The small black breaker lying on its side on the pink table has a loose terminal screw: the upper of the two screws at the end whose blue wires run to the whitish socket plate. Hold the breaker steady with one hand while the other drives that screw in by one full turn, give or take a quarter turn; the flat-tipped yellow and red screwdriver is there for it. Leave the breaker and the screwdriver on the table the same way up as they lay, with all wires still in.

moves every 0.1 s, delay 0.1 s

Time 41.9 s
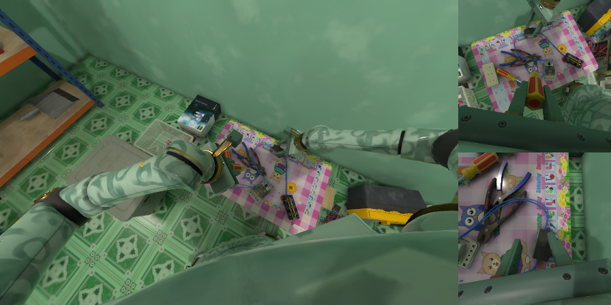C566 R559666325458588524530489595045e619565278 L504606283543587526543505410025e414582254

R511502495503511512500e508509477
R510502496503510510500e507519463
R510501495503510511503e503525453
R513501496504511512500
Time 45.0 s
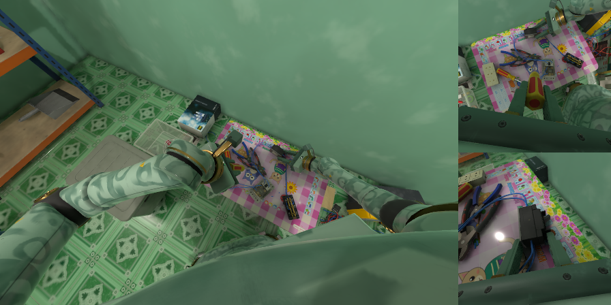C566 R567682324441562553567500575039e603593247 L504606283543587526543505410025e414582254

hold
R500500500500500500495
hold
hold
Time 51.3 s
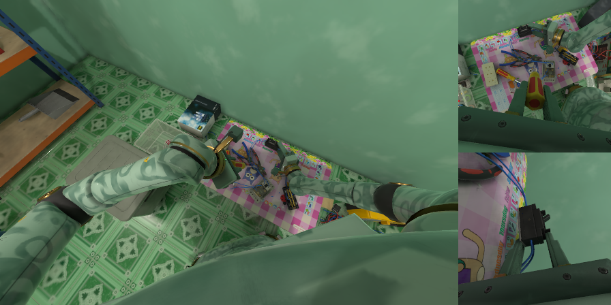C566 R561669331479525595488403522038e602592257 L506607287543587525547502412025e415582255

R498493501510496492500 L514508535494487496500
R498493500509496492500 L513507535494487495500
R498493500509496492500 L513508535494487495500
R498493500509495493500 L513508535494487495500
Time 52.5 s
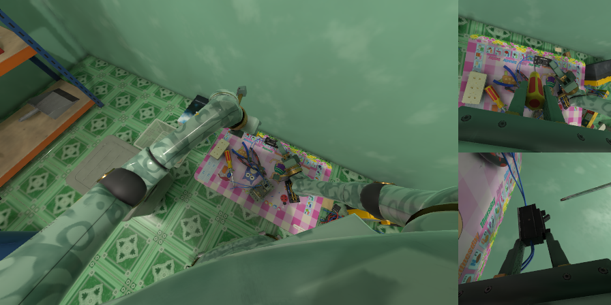C566 R559662332464499593459410483038e596595258 L522621324545586524579473445025e442581264

L502503501
hold
hold
L505505500500499500500
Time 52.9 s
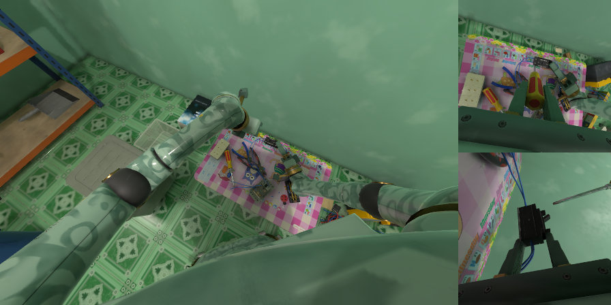C566 R559662332464499593458411483038e595596258 L524622325545586524579473445025e445581264

L508512501499498500500
L509513501499498500500
L506510502
L503505501
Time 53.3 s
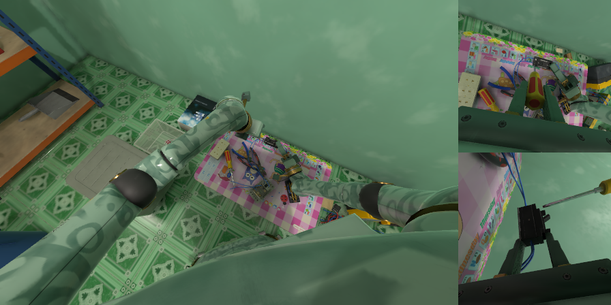C566 R559662332464499593459411483038e595596258 L527627326545586524580473447025e448581263

hold
L500499499
hold
hold
L502502500500499500500
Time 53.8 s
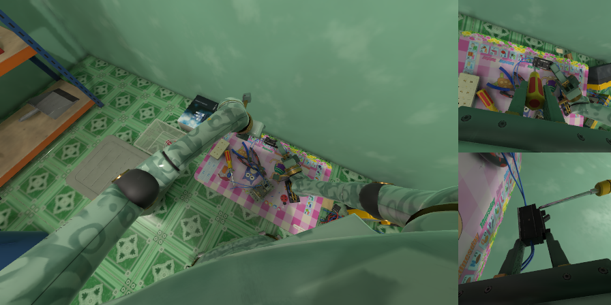C566 R559662332464499593459411483038e595596258 L527628326545586524581473447025e449581263

L504504501
L504504501
L503502501
L502502501
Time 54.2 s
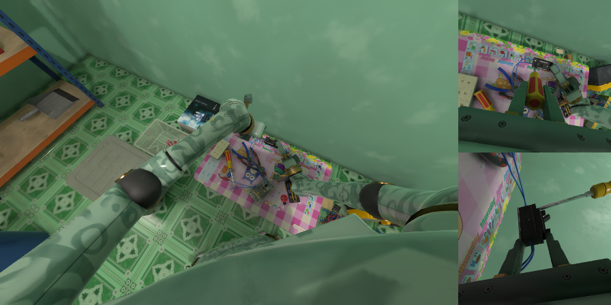C566 R559662332464499593459411483038e595596258 L528630326545586524581473448025e451581263

L501502501
L500501500
L500501499
L500501498
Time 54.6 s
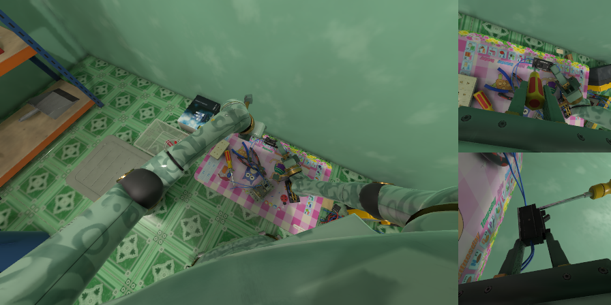C566 R559662332465499594458411484038e595596258 L529631327545586524581472448025e452581263

L499501498
L499501498
R500497500
L501500501498501502500
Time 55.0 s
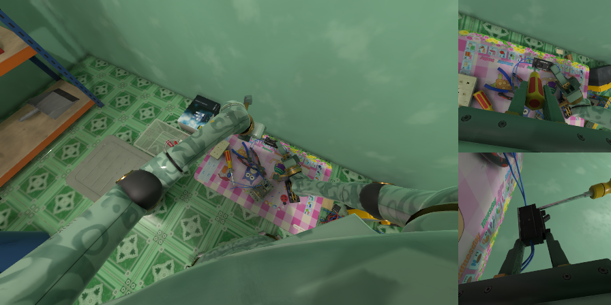C566 R559662332464499593458411483038e595596258 L528631326545586525581472448025e451581263

L503500504495501503500
L504499507494502504500
L505498507495502504500
L504499505
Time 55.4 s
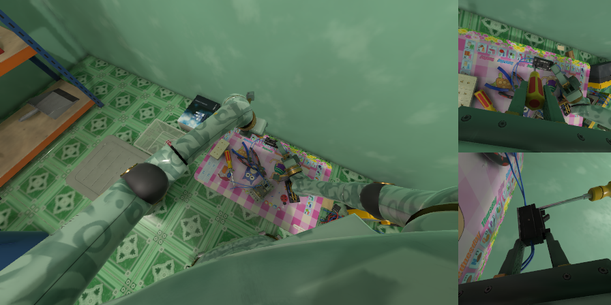C566 R559662332465500594457411484038e596595258 L530630328543589518581472448025e455578265

L502500502
hold
hold
hold
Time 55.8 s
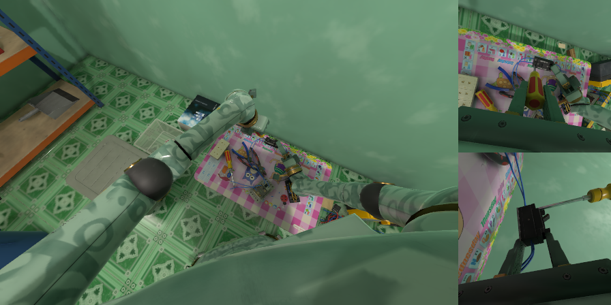C566 R559662332465500594457411484038e596595258 L530630329541590517581472448025e458575267

hold
L499500498502499499500
L497500494504498497500
L495500492506498496500
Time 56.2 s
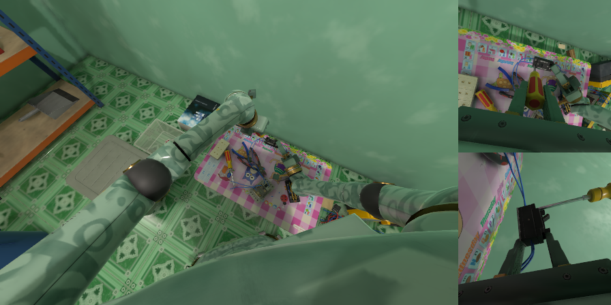C566 R559662332465499594458411484038e596595258 L530630329542589518581473448025e457576267

L496500492505499497500
L498499495502499498500
hold
hold
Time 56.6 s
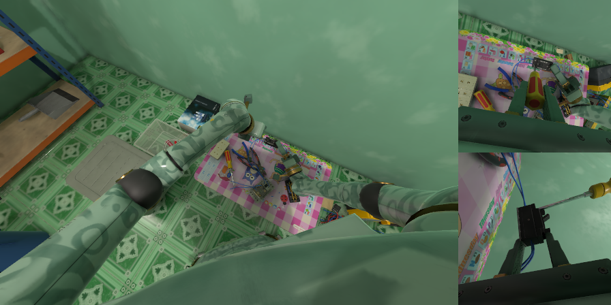C566 R559662332464499593459411483038e595595258 L528630326545586524581472448025e451581263

hold
L500499501499501501500
L500498502498501502500
L501498502498501502500
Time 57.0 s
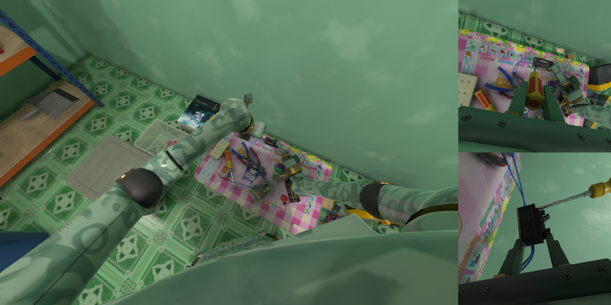C566 R559662332464499593459411483038e595595258 L528630327544587523581472448025e452581263

L502498503498501501500
hold
hold
hold
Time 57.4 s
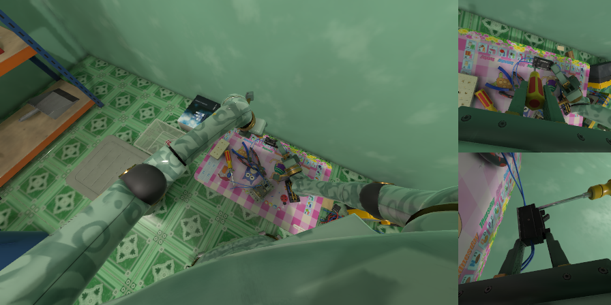C566 R559662332464499593459411483038e595595258 L529630328543588520581472448025e454578265

L500499499499498500500
L500499499498496500500
hold
L500500500
hold
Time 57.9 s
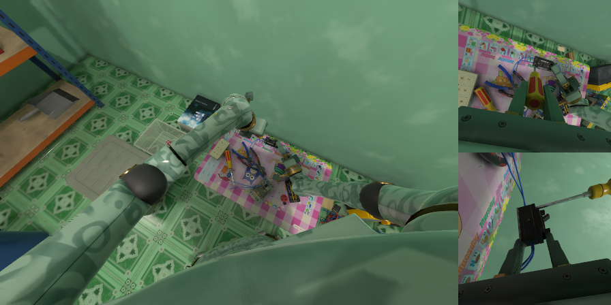C566 R559662332464499593459411483038e595595258 L529630328542588520583471452025e454578265

L500500499500499500500
hold
hold
hold
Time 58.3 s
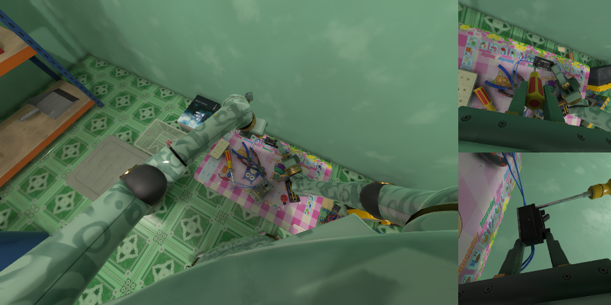C566 R559662332464499593458411483038e595595258 L529630327543588520583471452025e454579265

L500500499
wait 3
L501500499
hold
hold
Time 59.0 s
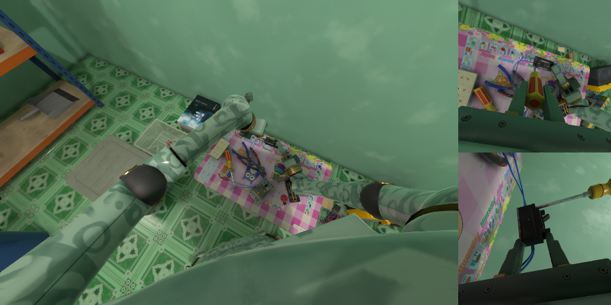C566 R559662332464499593458411483038e596595258 L529630327542588521583471452025e454579265

hold
L501499500
hold
L501499501
hold
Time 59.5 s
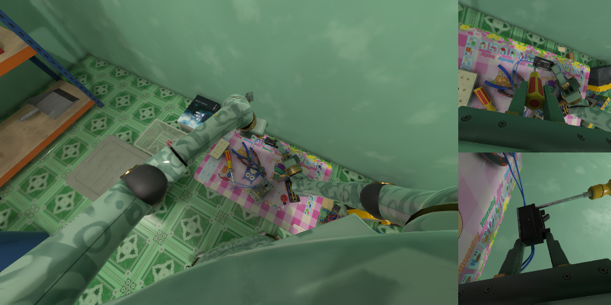C566 R559662332465499594458411483038e596595258 L529630327542588520583471452025e455579265

hold
hold
L501500500
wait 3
L500499500502504500500
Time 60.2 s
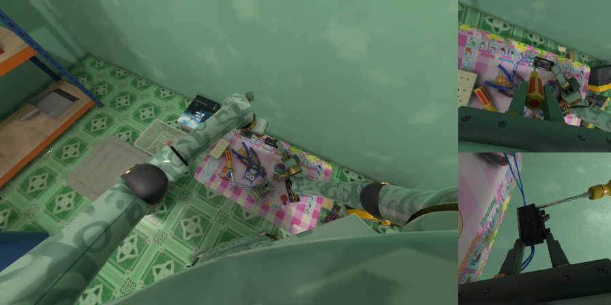C566 R559662332465499594458411484038e595595258 L529630328542589520583471452025e455578265

L501499500503505500500
L501499500499498499500
L501499500496491498500
L500499500499498499500
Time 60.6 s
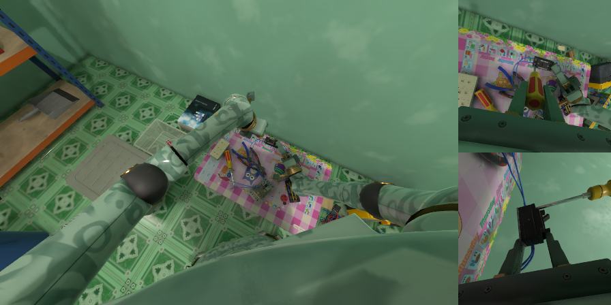C566 R559662332465499594458411483038e595595258 L529630328542588520582472450025e455578265

L500499501504507501500
L500499501502502500500
L501499500497493498500
L500499500499497499500
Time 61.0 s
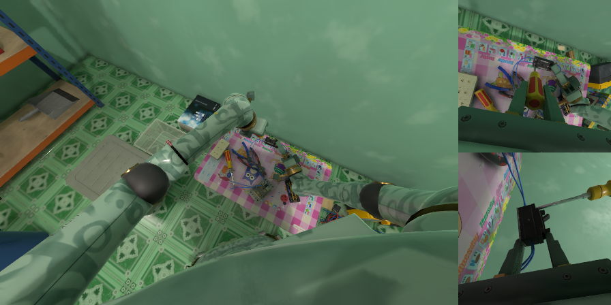C566 R559662332465499594458411483038e595595258 L529630328542588520582472450025e455578265

L500499500504506501500
L500499500503505501500
L501499500500499499500
L501499500499497499500
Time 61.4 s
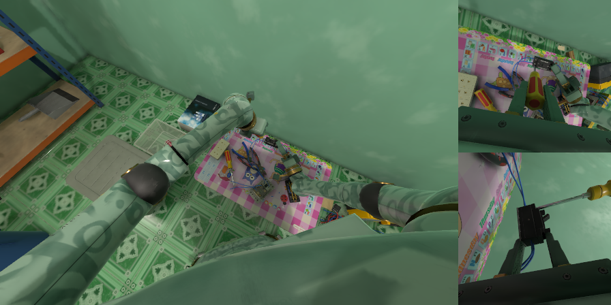C566 R559662332465499594458411483038e595595258 L529630328542589519582472450025e456578265

L501499500500498499500
hold
L500499500
hold
L501499501500500500500
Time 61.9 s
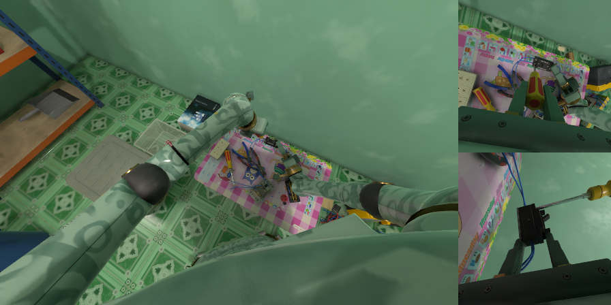C566 R559662332465499594458411483038e595595258 L529630328542588519583471452025e456578265

L502500501
L502500502499501501500
L502500502500504502500
L501500502509521504500
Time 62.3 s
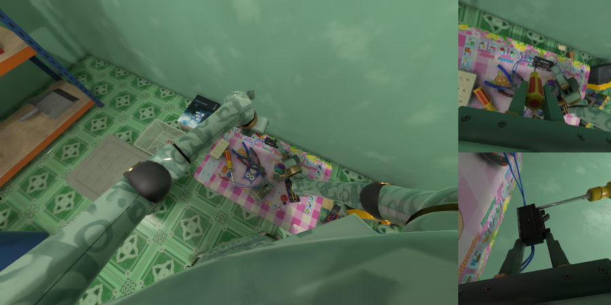C566 R559662332465499594458411484038e595595258 L530630329541589517583471451025e457577266

L500500501518539507500
L500500500523548509500
L501500500524550510500
L501500501524551510500
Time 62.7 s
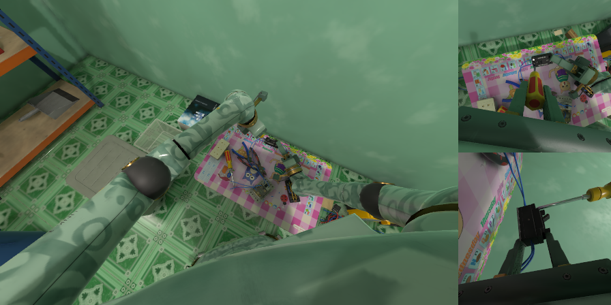C566 R559662332465499594458411484038e595595258 L530630329541590517546496411025e457575268

L501500501524551510500
L501500500524550509500e495494505
L501500500524550509500
L501499500524551509500
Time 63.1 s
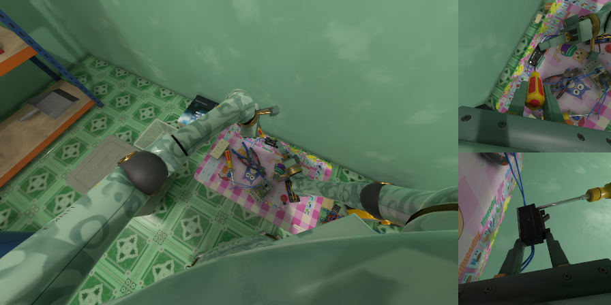C566 R559662332465500594458411484038e596595258 L530630330541590517473530408025e456572270

L502499500524551510500
L502499500524550509500
L502500500523550509500
L501500500523551509500
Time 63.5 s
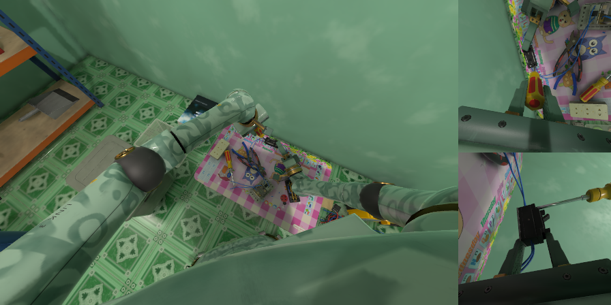C566 R559662332465499594458411484038e595595258 L530630330541590517418544464025e455570271

L502500499524550509500
L502499499524550509500
L502499499522547509500
L502500499514531505500
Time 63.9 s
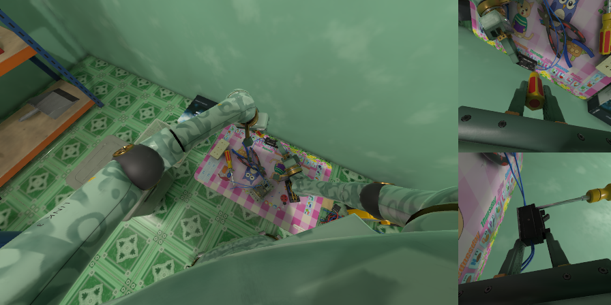C566 R559662332465499594458411484038e595595258 L530630330541590517418528550025e455569272

L501499499
L498494498
L496489497499497499500
L496491498491480496500e491498503
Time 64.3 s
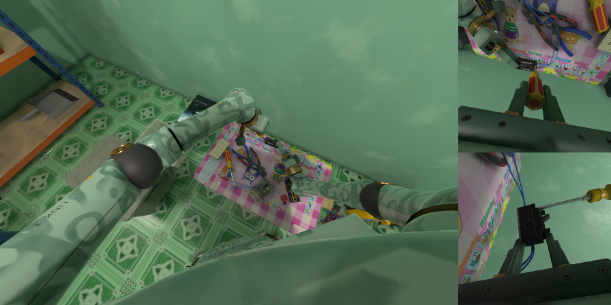C566 R559662332464499593459411483038e595595258 L530628329541590517423524559025e454569272

L498496500482462492500e497500501
L499499500478453490500e500502499
L499499499478452491500
L499499499478452491500
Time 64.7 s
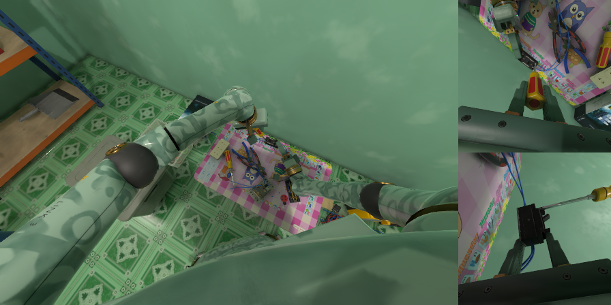C566 R559662332464499593459411483038e595595258 L529627329542589517409541504025e452569273

L499500500478452491500
L499499500478452491500
L500499499478451490500
L500499498477451490500
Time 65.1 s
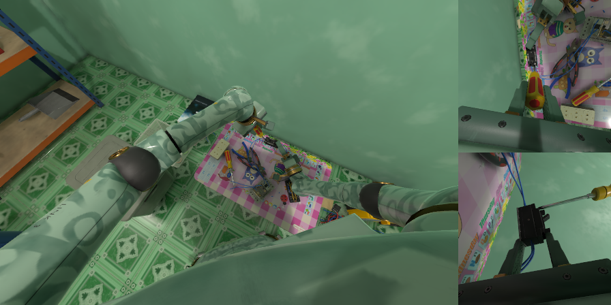C566 R559662332464499593459411483038e595596258 L529627329541590517438541433025e453570271

L500499499477451490500
L500499499478452491500e501503499
L500500498478452491500
L499499499478452490500
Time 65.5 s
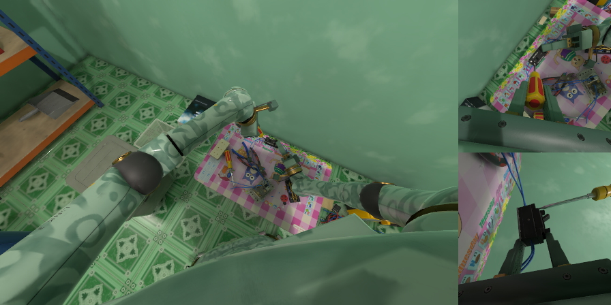C566 R559662332464499593459411483038e595595258 L529627329541590517505517402025e453572270

L500499499477452490500
L500499498477452491500
L501500498479454491500
L500502498489471493500
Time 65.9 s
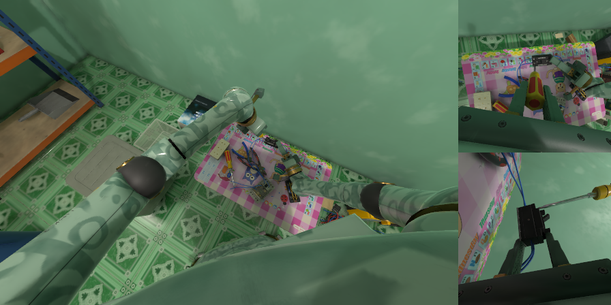C566 R559662332464499593459411483038e596595258 L529627328541590517567482428025e455575268

L499503496498488496500
L498502497501497498500
hold
hold
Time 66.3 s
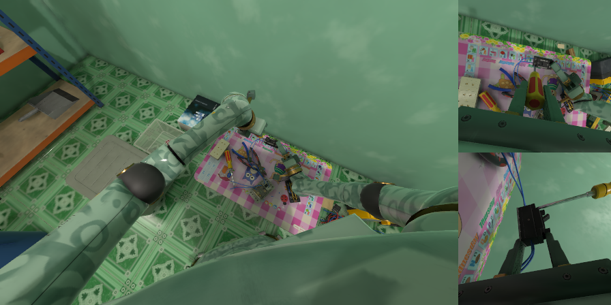C566 R559662332464499593459411483038e596595258 L528628327543588520578475443025e453578266

hold
L501501500501501500500
L502503500
L502503500
L502501500501501500500
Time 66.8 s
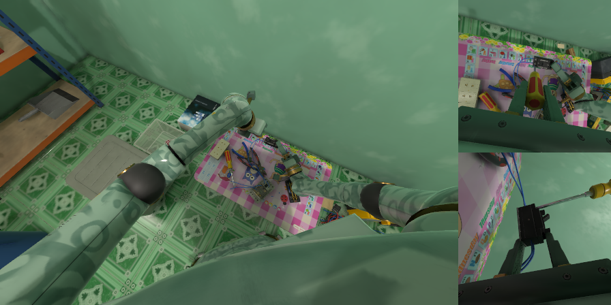C566 R559662332464499593459411483038e596595258 L529629328543588520578475442025e454578265

L501500500502504501500
L501500500502505501500
L500500500499498499500
L501499500496491498500
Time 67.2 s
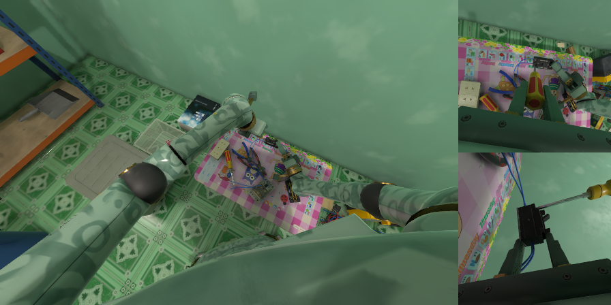C566 R559662332464499593458411483038e596595258 L529630328543588520576477439025e454578266

L501499500499498500500
L501499500503507502500
L500499500501502500500
L500499501497493498500
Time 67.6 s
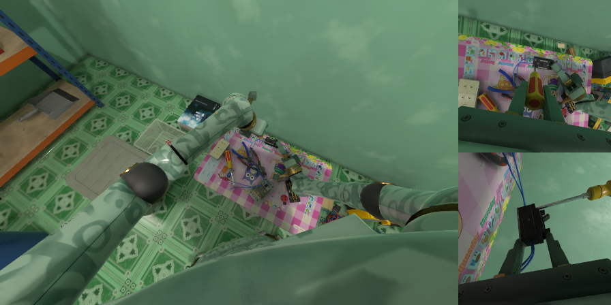C566 R559662332465499594458411483038e596595258 L529630328543588520577476440025e455578266

L500499501499497499500
L501499501504506501500
L501499500503505501500e497497502
L501499500500498499500
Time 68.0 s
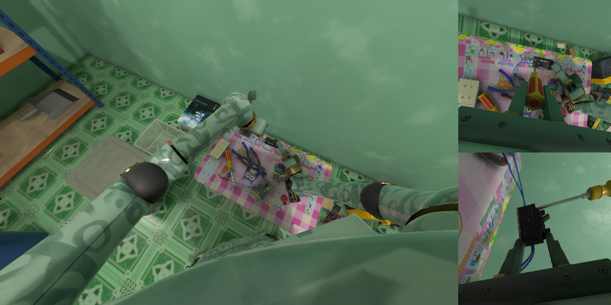C566 R559662332465499594458411483038e596595258 L529630328543588519577476441025e455577266

hold
hold
hold
L501499501500500500500
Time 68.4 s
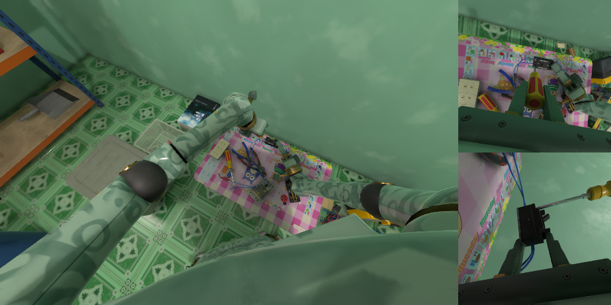C566 R559662332465499594458411483038e596595258 L529630328543588519578475442025e455577266

L502500501499500500500
L502500502499500501500
L502500502501504501500
L502500502508519504500
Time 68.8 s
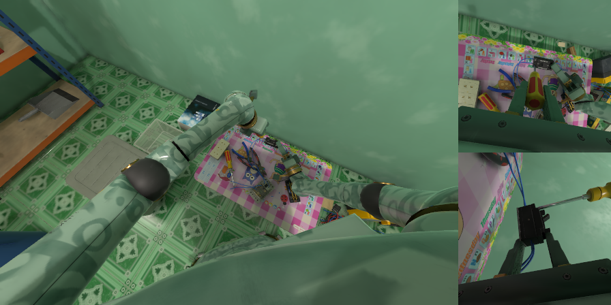C566 R559662332465499594458411484038e596595258 L530630329542589517578475442025e457576267

L501500501517536507500
L501500500522545509500
L501500500523547509500
L501500501523548509500
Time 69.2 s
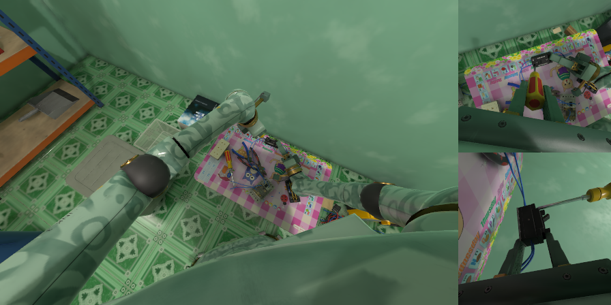C566 R559662332465500594458411484038e596595258 L530630329541590517539499408025e457573268

L501500501522547508500
L501500500523547508500
L501500500523548509500
L502500500523549509500
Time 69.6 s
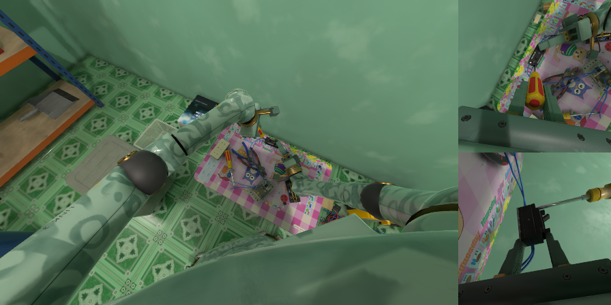C566 R559662332465499594458411484038e596595258 L530630330541590517471530409025e456572270

L502500500523549509500
L502500499523548509500e497495504
L502499499523548508500
L501500499523548508500
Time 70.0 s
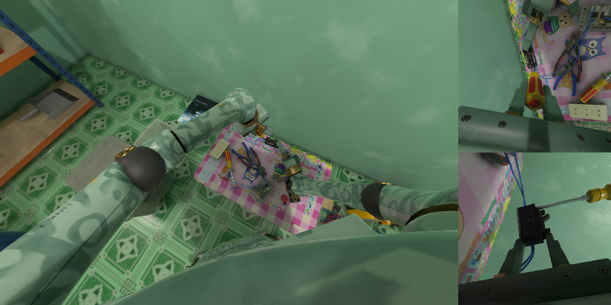C566 R559662332465500594457411484038e596595258 L530630330540590517418544463025e456570271

L502500499522548508500
L502500499522548509500
L502500499522547508500
L501500498520541507500
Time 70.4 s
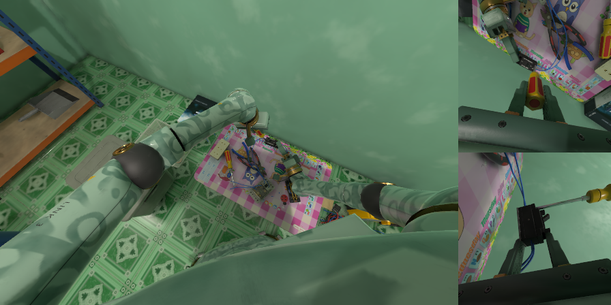C566 R559662332465500594457411484038e596595258 L531630330541590517413532537025e455568272

L501500499517535506500
L502500499512527505500
L501500499509519503500
L501500499505510501500
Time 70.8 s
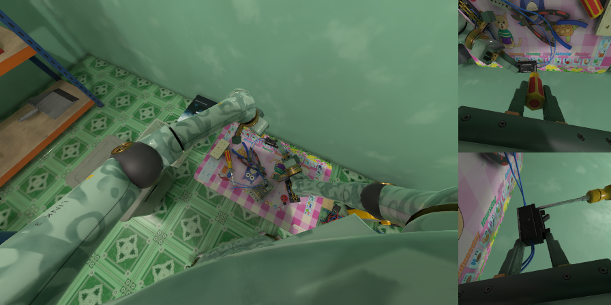C566 R559662332465499594457411484038e596595258 L531630329541590517437514576025e455568273

L501500499502504500500
hold
hold
L501500499502505500500
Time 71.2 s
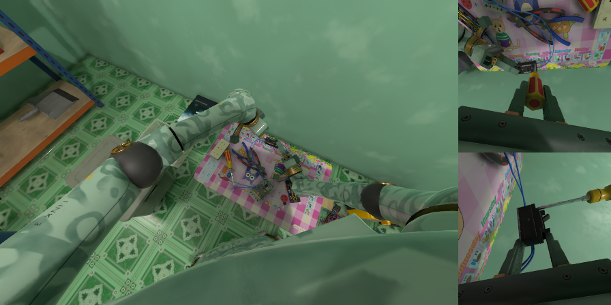C566 R559662332465499594458411484038e596595258 L531629329541590517441511580025e454568273

L501500499504509501500
L501500499504510501500
L501501499504510501500
hold
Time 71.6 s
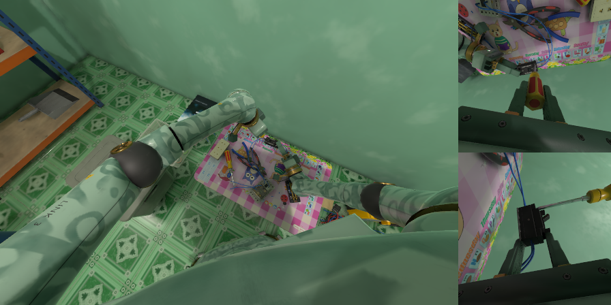C566 R559662332465499594458411484038e596595258 L531630329541590517450506586025e454568273

L501500499501503500500
hold
hold
hold
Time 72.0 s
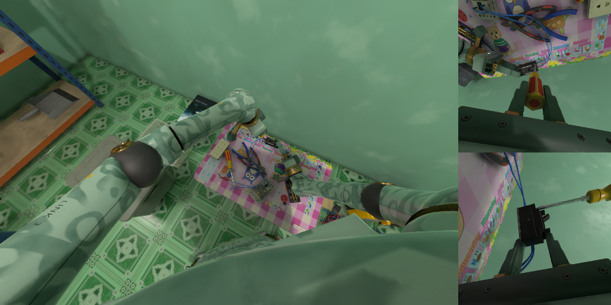C566 R559662332465499594458411484038e596595258 L531630329541590517453505588025e455568273

hold
L499496498
L497491497500499499500
L493482495497493498500e482495505
L489472494493487496500e475491506
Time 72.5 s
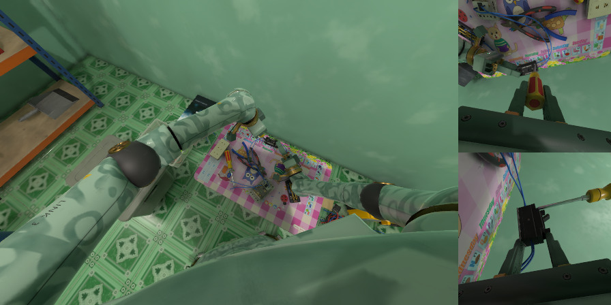C566 R558661332464498593460410482038e596595258 L530628329541590518452504588025e453568273

L483461493492484496500
L481459492490480496500
R502500498498501501500 L487472494485469494500
R504500497496503502500 L495488497479457491500
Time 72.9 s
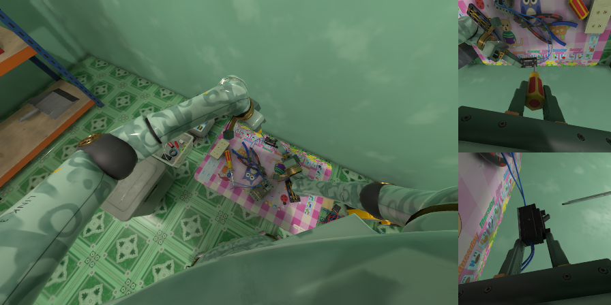C566 R559662332464499593459411483038e595595258 L524615326541589518434516574025e441564276

R505501496496503503500 L499497499477451490500
R505501496496503504500 L500499500476450490500
R504501496496503504500 L500499500477450491500
R504500496496503503500e507496500 L500499499477450491500
